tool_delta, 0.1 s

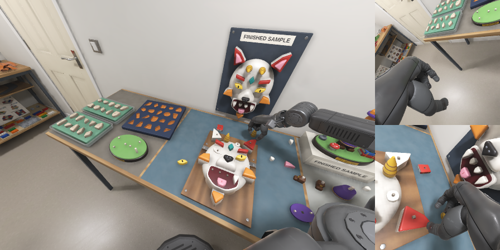R 328 468 444, 0 100 0, -40 0 92, 20, tips 16 22 124, 15 69 125, 7 44 75, -10 40 66, -21 39 59. L -484 323 16, 0 100 0, 35 0 -94, 24, tips 15 -20 124, 15 -74 125, 6 -44 74, -10 -40 66, -21 -39 59. Base. Camera 549, 1 68 74, 100 -1 0

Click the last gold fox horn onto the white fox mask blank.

R478514501500500531499t499501500i500500500r500500500l500500500 L500500501500500500500t500500500i500500500m500500501r500500499l501500500 B500500500
